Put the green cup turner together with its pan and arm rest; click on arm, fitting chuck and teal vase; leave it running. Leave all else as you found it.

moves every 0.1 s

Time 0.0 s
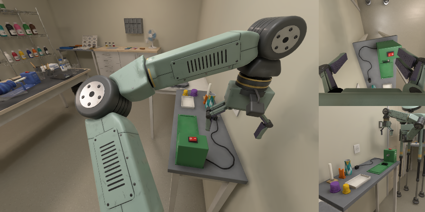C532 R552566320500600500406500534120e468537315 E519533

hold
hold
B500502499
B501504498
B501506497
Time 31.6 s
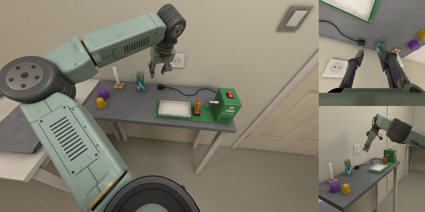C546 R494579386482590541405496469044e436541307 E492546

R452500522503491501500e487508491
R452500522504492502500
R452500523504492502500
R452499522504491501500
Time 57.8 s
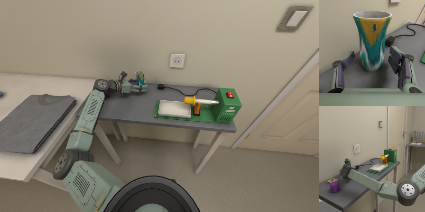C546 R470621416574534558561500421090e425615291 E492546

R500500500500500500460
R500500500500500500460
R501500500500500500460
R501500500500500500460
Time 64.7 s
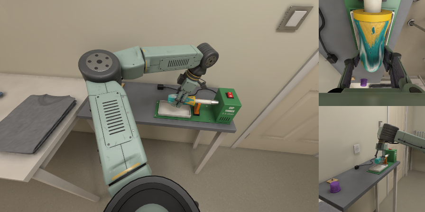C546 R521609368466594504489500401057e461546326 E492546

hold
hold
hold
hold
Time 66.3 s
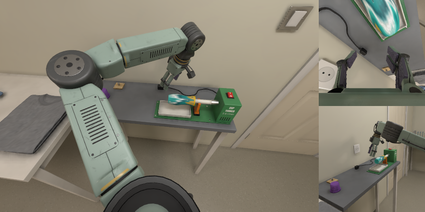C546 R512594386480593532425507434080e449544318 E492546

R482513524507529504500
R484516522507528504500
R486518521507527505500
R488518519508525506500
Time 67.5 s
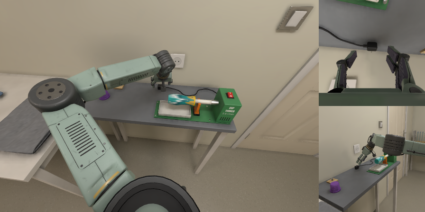C546 R502610404497582557400500496080e434558312 E492546

hold
R497503503500503500485
R495508507500506500500
R495514511500507500500
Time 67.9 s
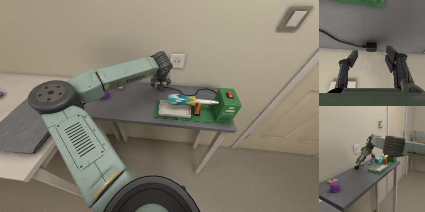C546 R501612405500582557400499500073e433559311 E492546

R499517513500507500500e499516503
R500519514e502517506
R501520513
R501515510
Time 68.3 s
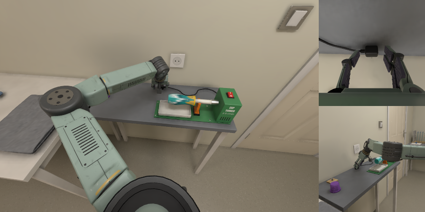C546 R501620411503582557400499506065e434565314 E492546

R501509507
R500504503
hold
hold
hold
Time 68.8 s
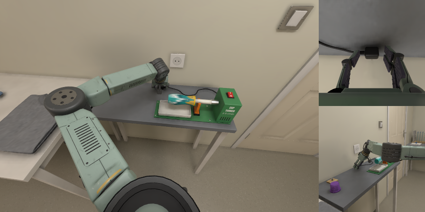C546 R501622413503582557400499506065e435567315 E492546

R500500500500500500460
R500500500500500500460
R500500500500500500460
R500500500500500500460
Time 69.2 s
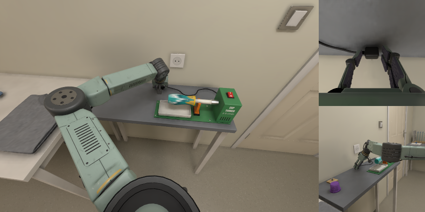C546 R501622413503582557400499506048e435567315 E492546

R500500500500500500460
R500500500500500500460
R500500500500500500490
R500500500500500500490
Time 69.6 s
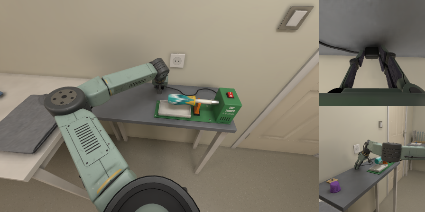C546 R501622413503582557400499506039e435567315 E492546

R500500500500500500490
hold
R500495500
R501485500501500499500
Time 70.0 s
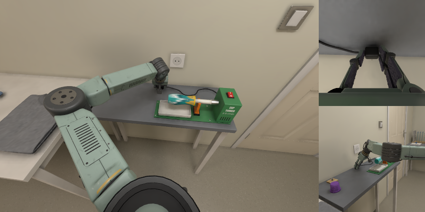C546 R501620413503582557400500506039e435566315 E492546

R503480499502500495500
R504482499503499488500
R506486499504498482500
R507486499505498477500
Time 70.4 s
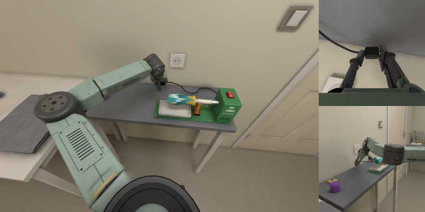C546 R503613412518577561402519505039e430568311 E492546

R509484499505499475500
R510482498504499472500
R511482497503500471500
R511481497502501469500
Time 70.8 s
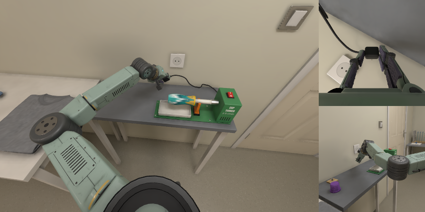C546 R508605411546560565418557506039e423582303 E492546

R512482497500502470500
R511482498499502470500
R512481498498503470500
R511481497497505470500
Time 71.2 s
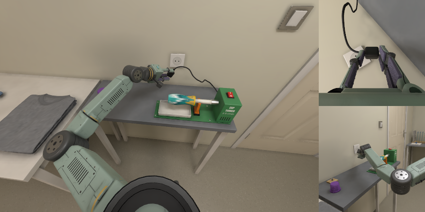C546 R513597410571536561451587506039e423599299 E492546

R511482498496507471500
R510484500496507474500
R510486502496507477500
R509487503496507479500
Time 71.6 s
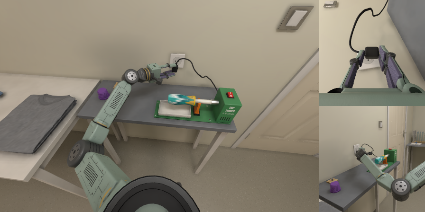C546 R517590410585510551487599503039e431616300 E492546

R507490507497506484500
R505494512498504490500
R504496511
R502498506
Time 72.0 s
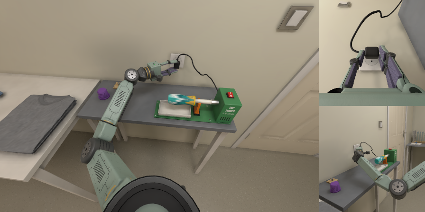C546 R519588414588500547499600500039e438620305 E492546

hold
R500500500500500499500
hold
hold
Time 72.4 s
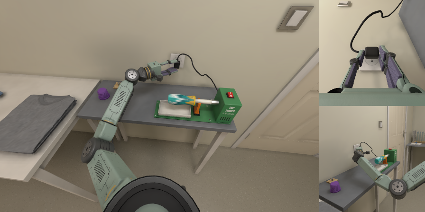C546 R519588414588500547500600500039e439620305 E492546

R500500502
R501500504
R501500506
R501500506
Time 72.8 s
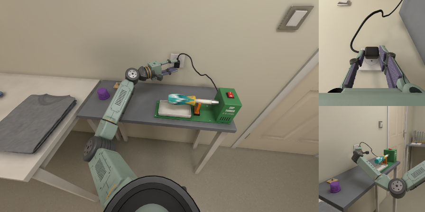C546 R519588416588500547500600500039e440620306 E492546

R501499506
R501499506
R501500507
R501500508
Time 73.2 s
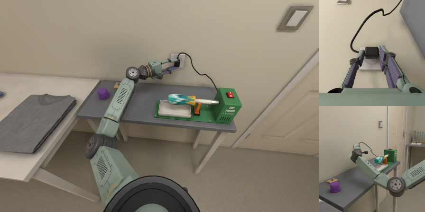C546 R520588419589500546500600500039e441619309 E492546

R501500506500499500500
R501500505
hold
hold
R501500506
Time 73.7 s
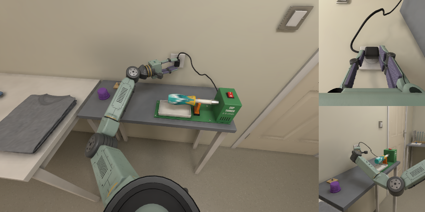C546 R520588419589500546500600500039e441618309 E492546

R501500509500498500500
R501500510500497500500
R501500511
R501500514501496500500
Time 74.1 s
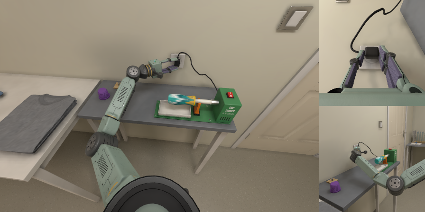C545 R520588421589501546500600499039e442618311 E492546

R502500515
R502500516501495499500
hold
hold
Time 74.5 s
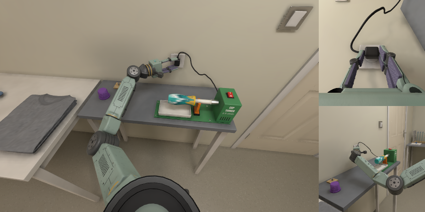C545 R520588422588500547500600500039e443618312 E492546

R501500509
R501500506500497500500
R500500503500498500500
R500500501500499500500
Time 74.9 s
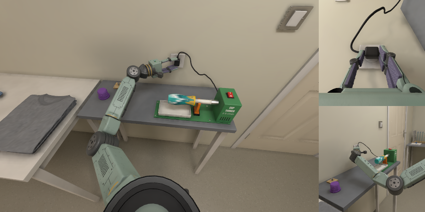C546 R520588422588500547500600500039e443618311 E492546

R500500499
R500500497500500500500
hold
R500500497500500500500
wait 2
R500500497500500500523
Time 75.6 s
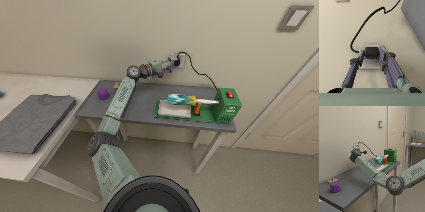C546 R520588421588500547500600500039e442618310 E492546

hold
R499500497
hold
hold
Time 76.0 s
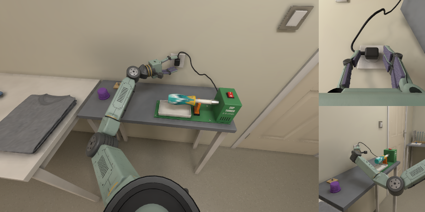C546 R520588421588500547500600500062e442618310 E492546

hold
R496500498
R490500494
R481500490
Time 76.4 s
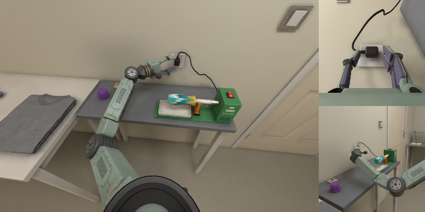C546 R517588419588500547500600500062e441619309 E492546

R472500485
R474499486
R487500493
hold
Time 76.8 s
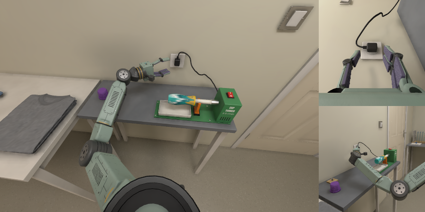C546 R509588415588500547500600500062e437621303 E492546

hold
hold
R502490499500500504460
R504480498499500508460
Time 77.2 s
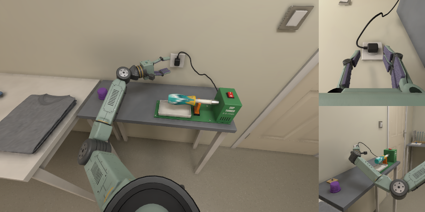C546 R510585415588503547496600500059e436619304 E492546

R506466496498501513460
R508456495498501517460
R510451493498501519460
R512451492497501519460
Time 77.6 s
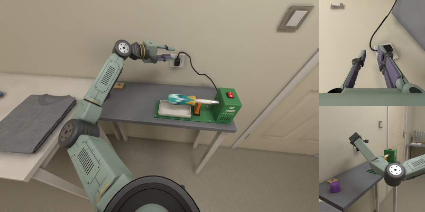C546 R513567412585527545471596497027e430595309 E492546

R516455490497502519500
R523458486497503519500
R531466481497503519500e514435508
R536475478497503519500
